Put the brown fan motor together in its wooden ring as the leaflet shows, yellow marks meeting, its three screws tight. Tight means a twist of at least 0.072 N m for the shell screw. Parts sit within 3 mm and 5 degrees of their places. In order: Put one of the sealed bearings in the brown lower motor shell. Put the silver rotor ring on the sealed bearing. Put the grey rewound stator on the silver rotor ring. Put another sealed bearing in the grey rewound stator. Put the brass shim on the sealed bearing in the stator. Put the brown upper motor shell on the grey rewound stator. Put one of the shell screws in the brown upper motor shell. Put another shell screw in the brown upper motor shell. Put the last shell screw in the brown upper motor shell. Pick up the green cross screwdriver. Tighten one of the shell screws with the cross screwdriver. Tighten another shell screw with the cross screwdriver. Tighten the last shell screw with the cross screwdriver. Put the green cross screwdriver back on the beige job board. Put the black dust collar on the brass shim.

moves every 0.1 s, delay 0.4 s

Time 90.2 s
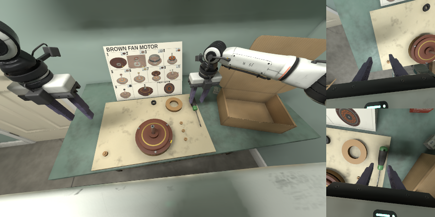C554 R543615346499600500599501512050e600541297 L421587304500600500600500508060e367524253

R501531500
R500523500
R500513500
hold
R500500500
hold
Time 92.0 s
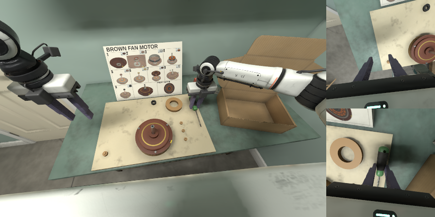C554 R544627346500600501599499511030e598546297 L421587304500600500600500509056e367524253

R464473490513483510500 L530476515493482492500
R458473488515480512500e511493493 L531477516493482491500e514490517
R456471486515479511500 L532478517493482491500
R454471485515479511500 L533479517491481492500
R454471485515479512500 L534481517489481493500
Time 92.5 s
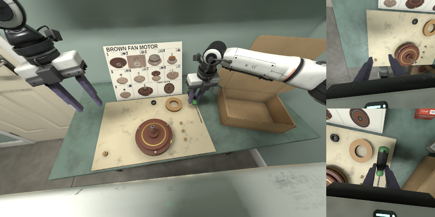C554 R535610343492599511597505524030e603540294 L436575312515598490592490537056e375519266

R454470484515479512500 L534483517488482493500
R454469484515479512500 L534485518487482492500
R453469483515479512500 L533486518487482493500
R454470483515480512500 L532487517488483493500e519497514
R459473484514482511500 L527489514491486494500e515498511
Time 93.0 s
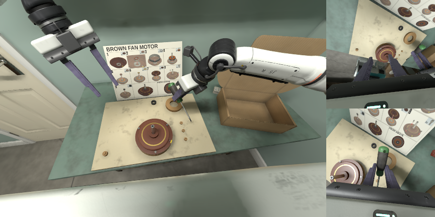C555 R510593335463588531577510563030e606538293 L454563321534592481571488569056e386515277

R466476486512485509500 L519491510493489496500e511500508
R480486491507491506500 L510495505
R494496497 L503499502500498499500
hold
R500500500500500500500
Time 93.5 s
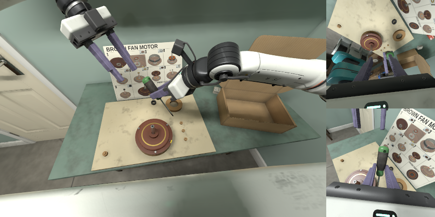C555 R487579327437570534550503587030e604540294 L469557329550583475547498588056e395515284

hold
hold
L506509496
L512519492
L515525491
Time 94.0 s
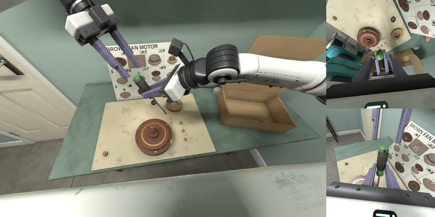C554 R482575325431564533543500590030e603541295 L472555330553581475542500591056e396515285

L516525492
L514521493
L510515495
L505508497
hold
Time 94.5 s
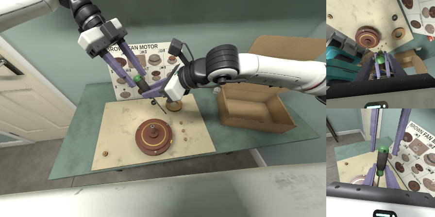C554 R482575325431564533543500590030e603541295 L477564327553581475543500590056e395518285

L500500500
hold
hold
hold
L500500500500500500460
L500500500500500500460
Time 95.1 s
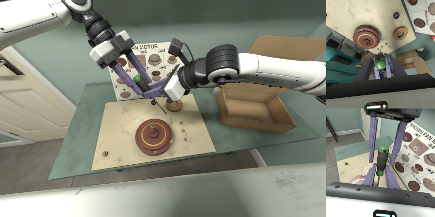C554 R482575325431564533543500590030e603541295 L481569325553581475543500591056e396521286

L500500500500500500460
hold
L500500500500500500460
L500500500500500500490
L500500500500500500490
L500500500500500500490
hold
hold
hold
hold
R500500500500500500520
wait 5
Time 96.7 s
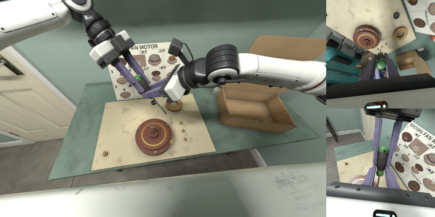C554 R482575325431564533543500590030e603541295 L481569325553581475543500590033e396521286

R507494497
R517485492
R529487494497504497500
R539501504491512493500
R544515512486518490500 L505498497502500504500
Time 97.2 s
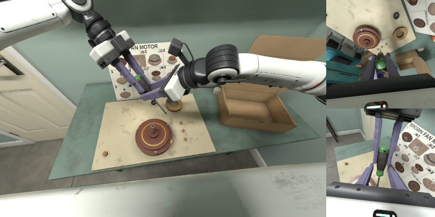C555 R483574325431564533543500590050e604540294 L481569325553581475543500590033e396521286

R547523516483522489500e507489494 L514493493506499513500e515474504
R551526516482523488500 L522490489508498519500e527462506
R554527514482523487500 L525491487509498521500
R556529512482524486500 L525494487509498520500
R558529509482524487500 L526496488509498519500
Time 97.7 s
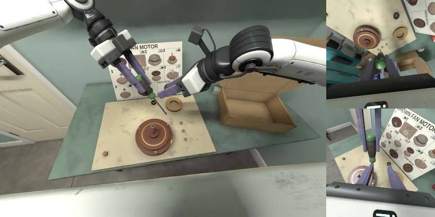C555 R504577327448578534564509576050e612534288 L484568324546586478542500591033e399516287

R559529505482523487500 L525501487508497518500
R560528504482523487500 L522508487506495516500
R554526504484521488500 L515517489504491511500
R545521503487518490500e499500501 L508525491502488504500
R530514501491512492500 L503523493500489500500
